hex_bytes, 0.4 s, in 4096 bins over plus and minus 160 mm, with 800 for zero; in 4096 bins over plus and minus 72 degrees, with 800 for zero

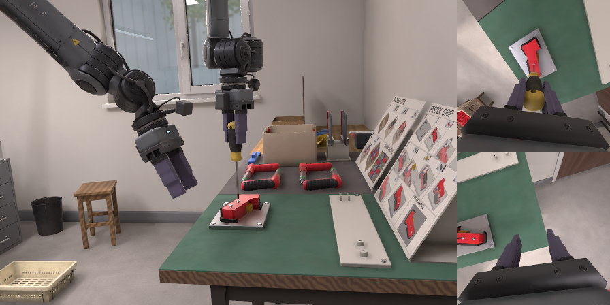R -102 192 749, 40 91 -12, -28 0 -96, 52. L 8 136 984, -2 100 0, 63 2 -78, 33. Base. Camera 350, -1 17 99, 100 6 0

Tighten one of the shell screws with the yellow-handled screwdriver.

80080080080080080071E8167ED8077E87E52FDFEF800800800
